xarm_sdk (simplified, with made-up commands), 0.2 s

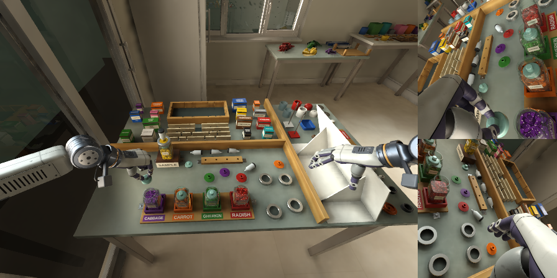R 400 -400 243, 0 0 -100, 71 71 0, 96, tips 15 -12 123, 21 106 124, 4 106 125, -13 107 122, -28 104 102. L 466 213 170, 1 1 -100, -53 85 0, 2, tips 15 -33 124, 16 -56 126, 6 -44 64, -10 -41 57, -22 -41 52. Base. Camera 131 -3 699, 70 -3 -72, -4 -100 0
right.set_servo_cartesian([400.1, -399.8, 243.2, -179.9, -0.2, 135.1])
right.set_gripper_position(850)
right.move_thumb(15.0, -12.1, 123.1)
right.move_index(21.1, 105.7, 124.2)
right.move_middle(4.0, 106.3, 125.3)
right.move_ring(-12.5, 106.7, 121.6)
right.move_little(-28.1, 104.4, 102.2)
left.set_servo_cartesian([465.5, 213.3, 170.0, 179.9, 0.5, -148.1])
left.set_gripper_position(21)
left.move_thumb(15.0, -32.8, 123.8)
left.move_index(16.3, -56.4, 125.7)
left.move_middle(6.4, -43.9, 64.1)
left.move_ring(-9.8, -40.8, 57.4)
left.move_little(-21.7, -40.7, 51.9)
base.move(0.0, 0.0, 0.0)

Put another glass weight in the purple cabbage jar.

right.set_servo_cartesian([400.2, -399.8, 243.3, -179.9, -0.1, 135.1])
right.move_thumb(14.9, -12.0, 123.1)
right.move_ring(-12.6, 106.7, 121.6)
left.set_servo_cartesian([432.0, 205.4, 174.0, 180.1, -0.2, -150.1])
left.set_gripper_position(4)
left.move_thumb(17.0, -48.9, 118.3)
left.move_index(19.0, -39.8, 119.3)
left.move_middle(6.3, -44.9, 62.1)
left.move_ring(-9.8, -41.8, 56.4)
left.move_little(-21.7, -41.7, 50.9)
base.move(0.0, 0.1, 0.0)
